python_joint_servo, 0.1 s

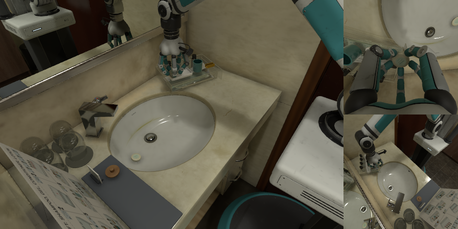R joints 4 42 79 0 61 -33, 687 -48 922, -2 0 -100, 88 47 -2, 39, tips 0 -28 146, 27 -9 146, 17 22 146, -16 22 146, -26 -9 147. Torso joints 643. Base. Camera 149 565 1416, 50 -54 -68, -76 -65 -4
arm.servo_j([0.077, 0.729, 1.376, -0.003, 1.057, -0.569])
arm.gripper.move(0.039)
arm.move_thumb(0.000, -0.028, 0.146)
arm.move_index(0.027, -0.009, 0.146)
arm.move_middle(0.017, 0.022, 0.146)
arm.move_ring(-0.016, 0.022, 0.146)
arm.move_little(-0.026, -0.009, 0.147)
torso.move(0.643)
base.move(0.000, 0.000, 0.000)

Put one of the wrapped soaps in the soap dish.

arm.servo_j([0.123, 0.780, 1.279, -0.006, 1.088, -0.614])
arm.gripper.move(0.024)
arm.move_thumb(0.000, -0.024, 0.145)
arm.move_index(0.021, -0.007, 0.144)
arm.move_middle(0.013, 0.016, 0.144)
arm.move_ring(-0.012, 0.017, 0.144)
arm.move_little(-0.020, -0.008, 0.145)
